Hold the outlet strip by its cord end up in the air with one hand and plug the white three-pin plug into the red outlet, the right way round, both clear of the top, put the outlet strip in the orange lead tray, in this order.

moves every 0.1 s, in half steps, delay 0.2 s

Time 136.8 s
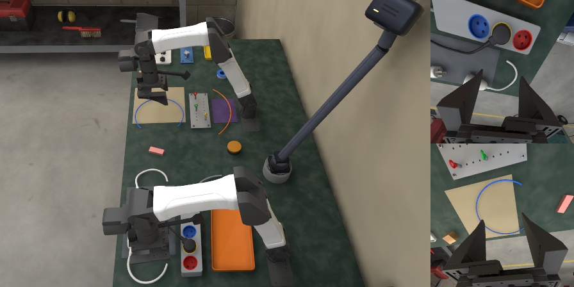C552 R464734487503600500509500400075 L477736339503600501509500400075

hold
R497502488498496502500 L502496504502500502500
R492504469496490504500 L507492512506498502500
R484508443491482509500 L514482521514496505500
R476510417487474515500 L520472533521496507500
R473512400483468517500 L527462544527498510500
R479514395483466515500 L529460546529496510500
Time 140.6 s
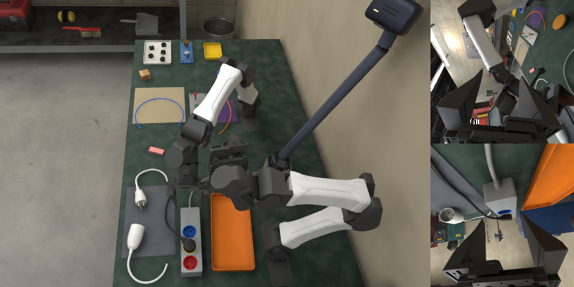C552 R493739369506564424600501508075 L517684391469524592493596473075

R505542458496498500500
R502534466496500502500
R498524474
R497514484
R497510490
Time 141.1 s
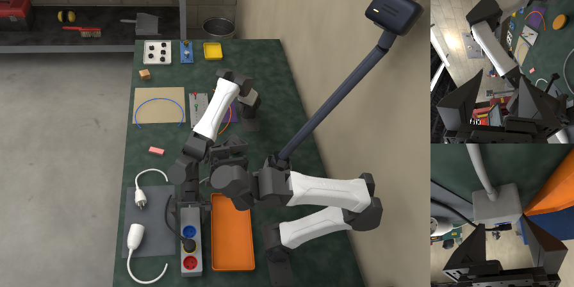C552 R494748361506562421600502510075 L517684391469524592493596473075

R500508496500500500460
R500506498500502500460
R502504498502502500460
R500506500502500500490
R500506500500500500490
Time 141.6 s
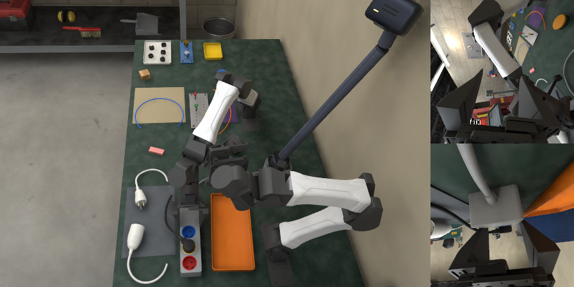C552 R493749360506561421600502509062 L517684391469524592493596473075

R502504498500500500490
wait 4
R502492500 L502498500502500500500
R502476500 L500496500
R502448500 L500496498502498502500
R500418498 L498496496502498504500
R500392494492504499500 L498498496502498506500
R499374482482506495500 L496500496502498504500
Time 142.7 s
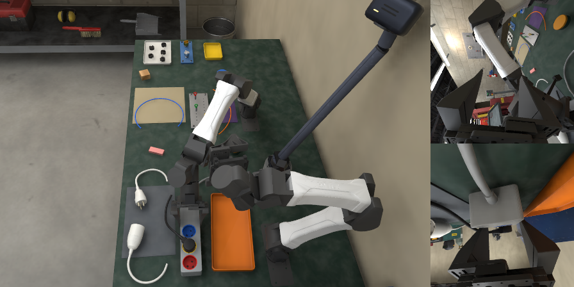C552 R494747361507564424600500509062 L517683391468523592493596474075

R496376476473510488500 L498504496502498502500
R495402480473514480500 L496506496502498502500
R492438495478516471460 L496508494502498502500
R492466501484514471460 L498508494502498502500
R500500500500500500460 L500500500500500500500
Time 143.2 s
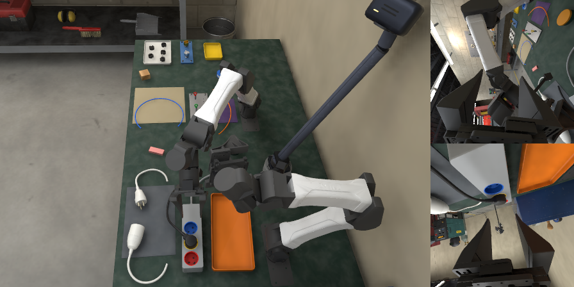C552 R494725359507553416599489502052 L516684390466520592490596475075

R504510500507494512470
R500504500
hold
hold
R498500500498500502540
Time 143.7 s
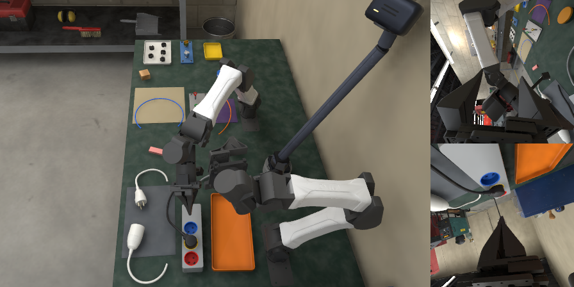C552 R494724359508552415599486501000 L516684390466520592490596475075

R498510506500498504540
R503522516505496508540
R504534528509494511540
R497536536509494515533
R501538538509492517500
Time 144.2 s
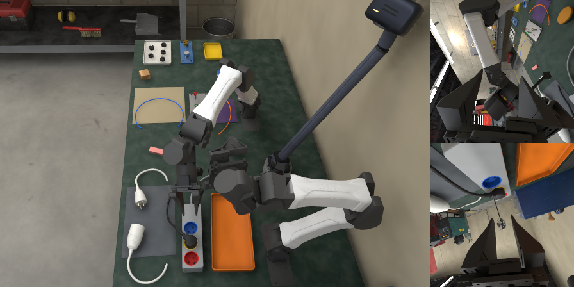C552 R494727361508554416599489502053 L516684390465520592490596475075

R501534538507492518500
R498528532507494516500
R498522524505496512500
R497510512503498508500
hold
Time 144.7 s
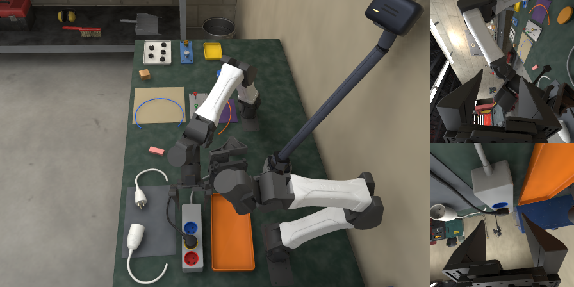C552 R494737369506561421600501508075 L516684390465520592490596475075

hold
R496496502
R498498502
R500506498
R500518496500502500500
R499534488500502498500
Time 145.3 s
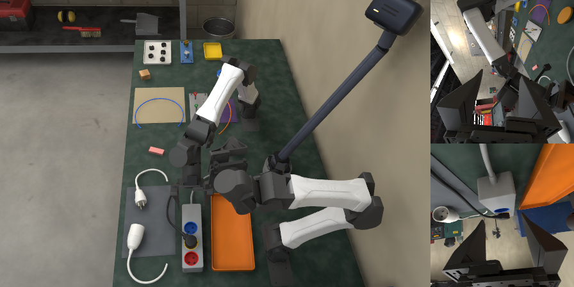C552 R494739370505562422600503509075 L516684390465520592490596475075

R503550482502502496500
R504556478
R504552474502500498500
R502538474
R500524478
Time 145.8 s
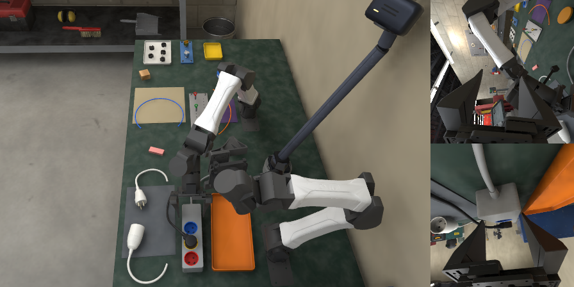C552 R495748366506562422600501508075 L516684390465520592490596475075

R499512486
R499506490498500500460
R500504494500500500460
R500504496500500500460
R500504498500500500490
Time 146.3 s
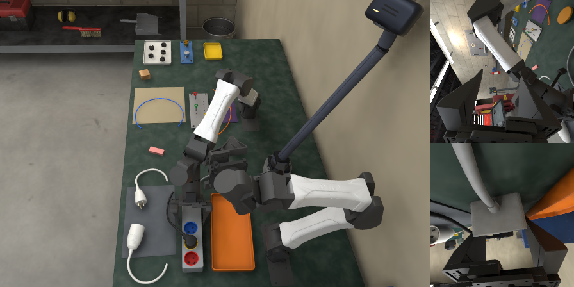C552 R495752363506562422600501508062 L516684390465520592490596475075

R500504498500500500490
R502504498500500500490
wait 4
R500490498
R500474500
R504446498 L502498502
R504416496 L504500504502502502500
R495392490490504499500 L506500504
R488376477480508495500 L506504504
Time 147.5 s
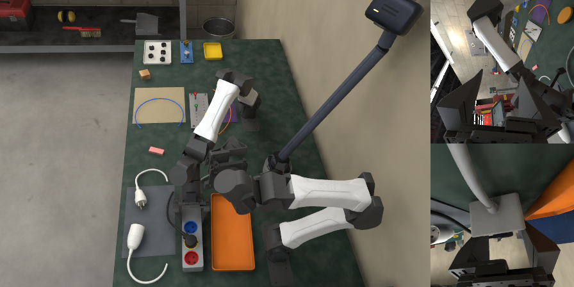C552 R495749364507565424600499508062 L516684390466520592490596475075

R485374465469514490500 L504506504502502500500
R479380461463518485500 L502508502
R476394468463518481500 L502508502502502498500
R474402472462518479500 L502508504
R476404474462516479500 L500512502
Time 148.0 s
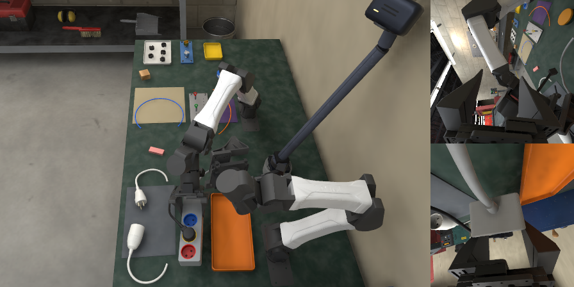C552 R494735363506559420599485497062 L517685391467518592489597477075

R480404477460514477500 L498512502502502500500
R483404481460512477500 L498510502
R483404485460512477500 L498510504502502500500
R483402489462510477500 L496510506502502498500
R485402493462508477500 L497512508502502498500
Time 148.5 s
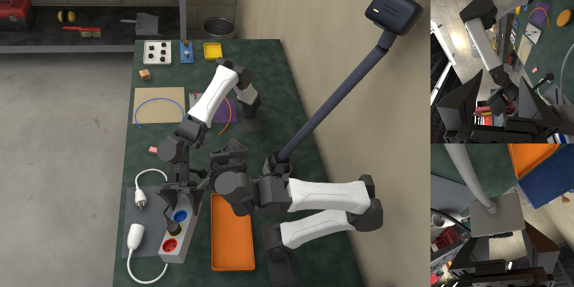C552 R489725361505542410590459486062 L516687391468518593489597478075

R484402499462506479500 L497512508502502498500
R484406505463504481500 L495512508
R487408511463502481500 L490512507502500498500
R491410517463502481500 L488512507502500498500
R494410525465500480500 L488512505
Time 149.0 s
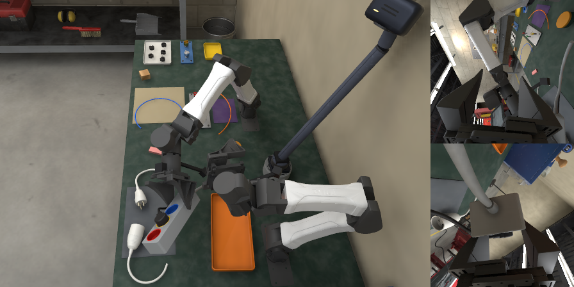C552 R485717362504525403575435486062 L515690393469517594490597480075

R496410530465498482500 L488510505
R499408538465498482500 L488508505500500498500
R503410546467498484500 L490506507
R506410552467496482500 L492504507
R510408557467494482500 L492502505
